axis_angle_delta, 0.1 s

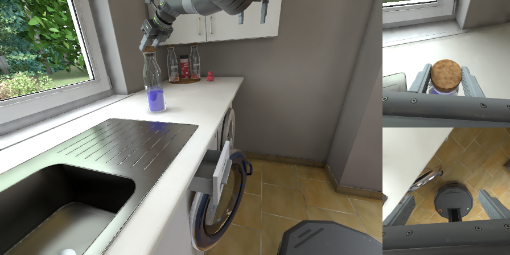R 593 43 1169, 0 0 -100, 0 -100 0, 110. L 722 480 1094, 71 34 -62, 43 -90 0, 50. Camera -102 666 1089, 84 -36 -41, -42 -90 -7

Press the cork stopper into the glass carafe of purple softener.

right position: 0.4 0.2 -0.2; rotation: -0.62 0.78 -0.08 0.2
left position: 0.1 0.1 -2.5; rotation: -0.50 0.85 0.15 2.1; gripper: 4.0
